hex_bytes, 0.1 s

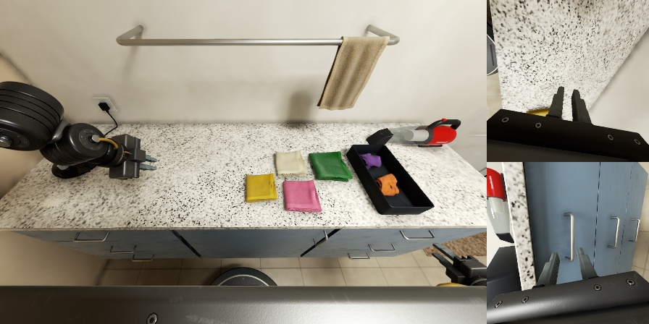R 732 682 134, 14 55 82, 22 79 -57, 34. L -295 404 330, 18 87 47, -11 -46 88, 16. Base. Head 0 50. Camera 862, 0 77 64, 100 0 0

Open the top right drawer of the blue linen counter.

7ED81C814800800800B0D800800800800800800DB2800800800800800
